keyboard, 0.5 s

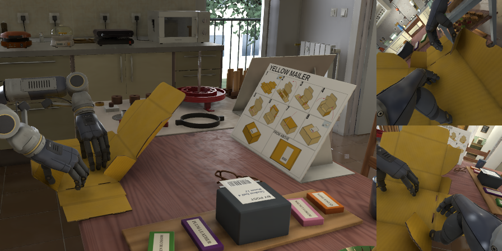R -305 432 926, -7 93 37, 98 0 19, 48, tips 15 13 124, 21 75 125, 4 76 125, -13 76 122, -27 78 110. L -290 454 1102, 2 100 -1, -50 2 86, 93, tips 14 7 124, 21 -101 125, 4 -100 125, -13 -101 122, -28 -100 105. Base. Camera 1219, 0 30 96, 100 -1 0

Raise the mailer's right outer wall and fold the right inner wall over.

R> d10 s46 q7 l4 x1 thumb 0 4 0 index 0 1 0 middle 0 1 0 ring 0 1 0 little 0 2 0 L> thumb 1 0 0 middle 0 -1 1
